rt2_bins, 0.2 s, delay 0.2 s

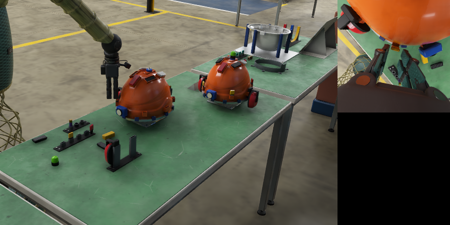R 711 -172 139, 1 0 -100, 14 -99 0, 32. Base. Camera 950 -1878 875, 1 90 -43, 100 1 5

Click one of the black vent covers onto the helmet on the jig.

0 103 108 127 128 128 142 157 128 128 128
